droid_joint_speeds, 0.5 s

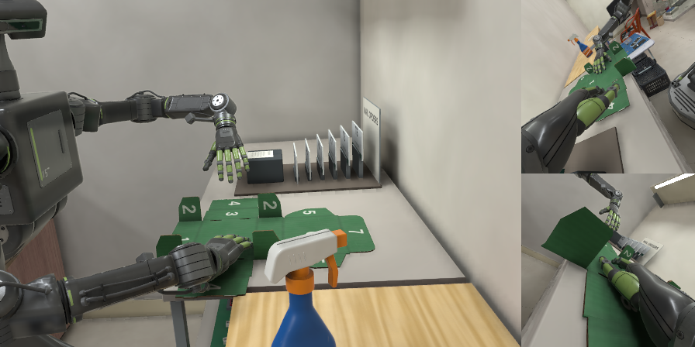R joints 39 49 -50 92 116 -49 -68, 471 -125 780, 9 45 -89, 21 86 46, 31, tips 66 91 85, 32 132 108, 6 141 114, -21 133 109, -47 111 95. L joints 73 69 -73 94 124 -68 -65, 448 273 880, 3 -14 -99, -14 98 -14, 21, tips 69 -87 87, 30 -119 116, 6 -128 123, -19 -120 117, -43 -101 102. Torso joints 329. Base. Camera 606 -1010 1272, -4 96 -29, 100 3 -7

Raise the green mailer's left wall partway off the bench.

[0.00, 0.00, 0.00, 0.00, 0.00, 0.00, -0.01, 0.65, 0.003, -0.004, -0.001, 0.000, 0.000, 0.000, 0.000, 0.000, 0.000, 0.000, 0.000, 0.000, 0.000, 0.000, 0.000, 0.21, -0.11, -0.20, 0.02, -0.54, -0.25, 0.32, 0.78, 0.000, 0.000, 0.000, 0.000, 0.000, 0.000, 0.000, 0.000, 0.000, 0.000, 0.000, 0.000, 0.000, 0.000, 0.000, 0.002, 0.000, 0.000, 0.000]
